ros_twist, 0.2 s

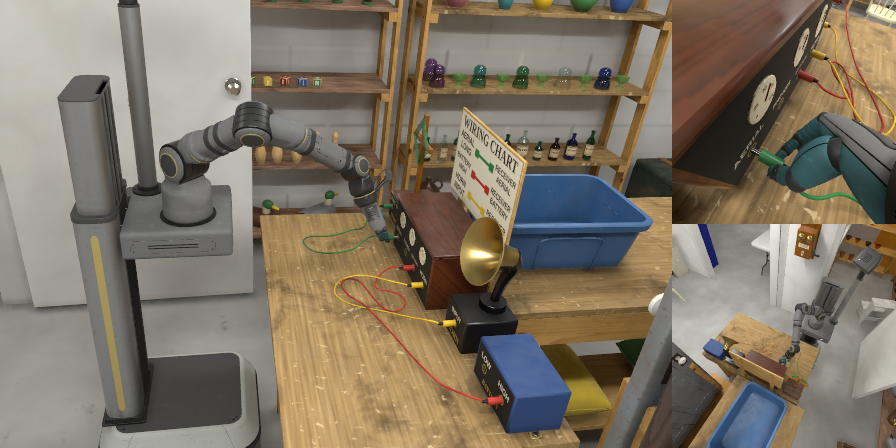R 592 -102 49, 46 32 -83, -2 -93 -37, 2, tips 12 30 104, 13 50 105, 5 38 53. Base. Camera 171 -1448 847, 18 86 -48, 98 -17 6

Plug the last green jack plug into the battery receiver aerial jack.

twist: {linear: {x: 0.012, y: 0.004, z: -0.006}, angular: {x: -0.72, y: 0.02, z: 0.01}}
gripper: {position: 0.000}
thumb: {thumb_x: 0.000, thumb_y: 0.000, thumb_z: 0.000}
index: {index_x: 0.000, index_y: 0.000, index_z: 0.000}
middle: {middle_x: 0.000, middle_y: 0.000, middle_z: 0.000}
cmd_vel: {linear: {x: 0.000, y: 0.000}, angular: {z: 0.00}}
